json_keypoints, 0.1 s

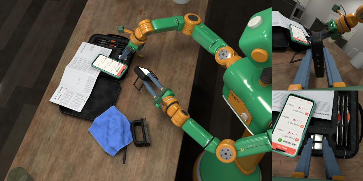R 380 -505 971, 37 -34 -87, -69 -73 -1, 21. L 361 -302 1018, 10 -99 -7, -77 -12 63, 25. Camera 672 398 2124, -19 -51 -84, -90 44 -7
{"right": {"points": [336.0, -464.5, 1075.1, 394.5, -490.0, 971.4, 366.1, -520.1, 971.0]}, "left": {"points": [348.9, -183.2, 1026.4, 343.5, -305.0, 1032.0, 377.9, -299.6, 1004.0]}}

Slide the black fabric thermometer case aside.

{"right": {"points": [336.6, -465.0, 1065.4, 395.2, -490.5, 961.8, 366.8, -520.5, 961.3]}, "left": {"points": [348.3, -183.0, 1026.6, 352.1, -303.4, 1025.1, 368.2, -300.9, 1012.0]}}
